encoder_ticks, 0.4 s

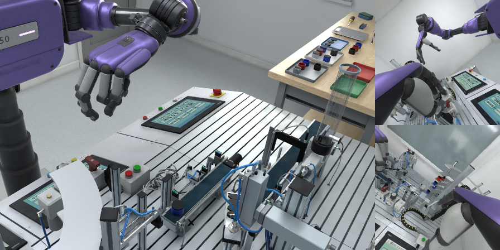R joints 122 68 -73 118 -90 99 -131, 614 -455 1297, 0 0 -100, 100 0 0, 168, tips 26 -19 216, 37 182 218, 7 183 219, -22 184 213, -49 181 180. L joints 99 29 -70 92 121 -63 -32, 682 -37 1216, -1 -31 -95, 8 95 -30, 36, tips 26 -51 217, 42 -113 219, 11 -112 219, -17 -71 115, -37 -69 103. Torso joints 402. Camera 1372 -596 1794, -46 67 -58, 79 61 7
3435,2822,1216,3391,1029,3170,563,168,26,-19,216,37,182,218,7,183,219,-22,184,213,-49,181,180,3173,2376,1252,3095,3427,1326,1687,36,26,-51,217,42,-113,219,11,-112,219,-17,-71,115,-37,-69,103,402

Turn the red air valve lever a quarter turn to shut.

3439,2820,1218,3389,1029,3174,563,168,26,-18,216,37,182,218,7,183,219,-22,184,213,-49,181,180,3199,2440,1239,3171,3404,1368,1782,36,26,-51,217,42,-113,219,11,-112,219,-17,-71,115,-36,-68,104,399
